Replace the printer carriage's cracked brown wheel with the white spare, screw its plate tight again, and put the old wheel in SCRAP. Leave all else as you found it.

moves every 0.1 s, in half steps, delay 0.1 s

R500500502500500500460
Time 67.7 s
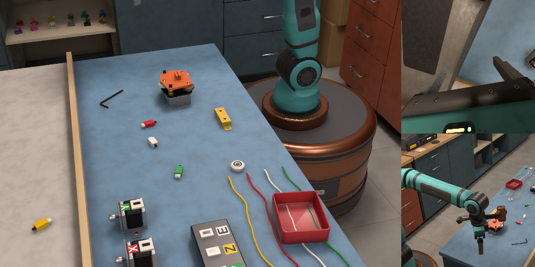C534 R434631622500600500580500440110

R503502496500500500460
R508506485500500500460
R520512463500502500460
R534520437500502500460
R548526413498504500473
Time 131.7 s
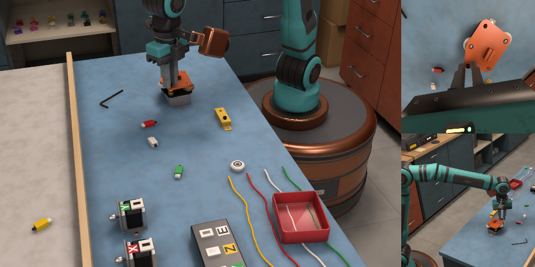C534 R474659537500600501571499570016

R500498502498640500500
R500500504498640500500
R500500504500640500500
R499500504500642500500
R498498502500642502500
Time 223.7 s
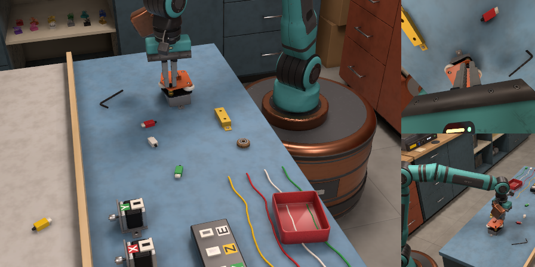C534 R474659538499600500400499490008

R500502502500612498500
R500502502500570498500
hold
hold
R498502502500502500500
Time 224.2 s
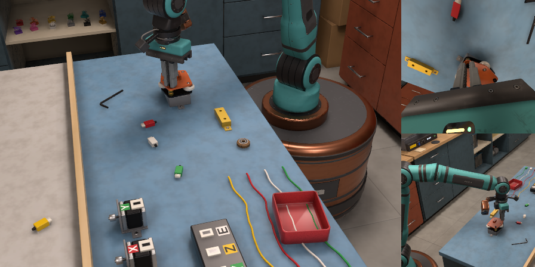C534 R474659538500600500413500548008

hold
hold
R498502502500454500510
R498502502500410500508
R500500502498374500500
R500498502498362500500
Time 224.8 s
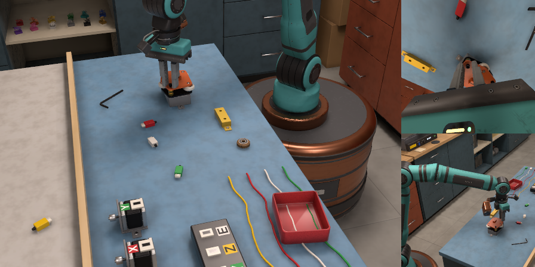C534 R474660537500600500405500531018

R500496502498360502500
R500498502500358502500
R500498502500358502500
R500498504500358500500
R500500504498360500500
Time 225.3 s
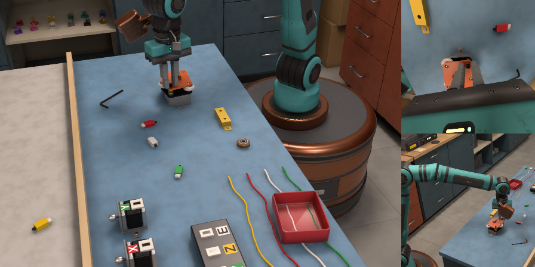C534 R474659537500600500422500438016

R500500504498360500500
R500500502498360500500
R498498502498358500500
R498498502498358500500
R498498502498358500500
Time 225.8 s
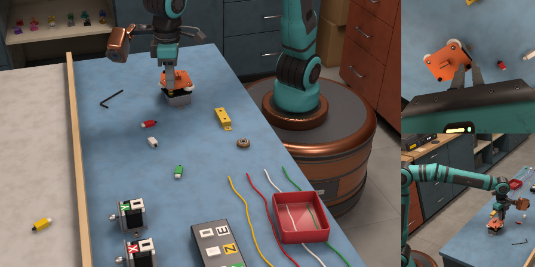C534 R474659537500600500510500401016

R500498502500358500500
R500498502500358500500
R500498502500360500500
R499500504500360500500
R499500504500360500500
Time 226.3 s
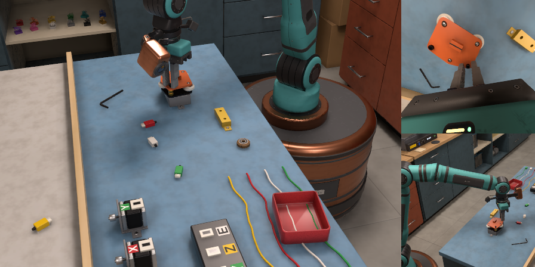C534 R474659537500600500590501456016

R500500504500358498500
R500498502500358498500
R500498502500358498500
R498498502500358500500
R498498502500360500500
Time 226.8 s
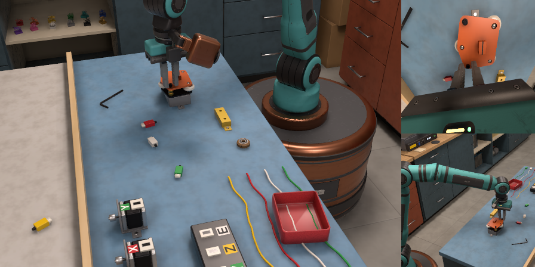C534 R474659537500600500585500552016

R500498502500360500500
R500500502500360500500
R500500502502358500500
R499500504502358500500
R499498504502358500500
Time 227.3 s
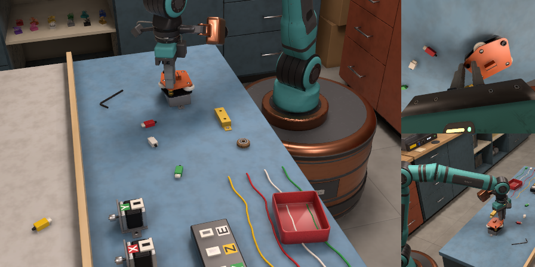C534 R474659537500600499502501600016

R500498504500386500500
R500498502500430500500
hold
hold
hold
